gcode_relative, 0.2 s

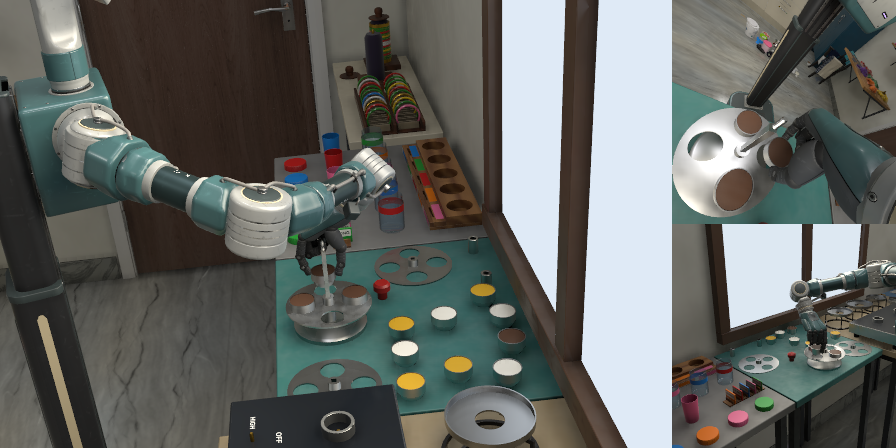R 429 -204 892, 0 0 -100, -86 50 0, 29, tips 14 16 125, 15 74 125, 6 45 63, -10 42 56, -22 41 51. Base. Camera 23 -1631 1745, 26 85 -46, 94 -34 -9

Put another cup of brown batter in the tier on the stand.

G91 G1 X-0.9 Y-1.4 Z-4.7 A0.0 B0.0 C0.0 S13.4
